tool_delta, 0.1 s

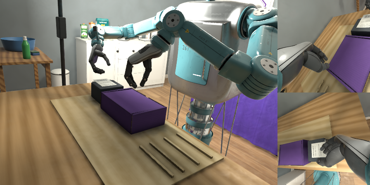R -150 235 989, 72 42 -55, -63 74 -26, 30, tips 15 24 124, 24 69 125, 6 69 125. L 14 204 664, 4 100 9, 98 -6 17, 11, tips 15 -34 124, 21 -60 125, 4 -60 125. Base. Camera 383, 3 34 94, 100 -8 0

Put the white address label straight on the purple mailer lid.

R488510482507510515501t500499500i500500500m500500500 L497516508502498482501t500501500i500500500m500500500
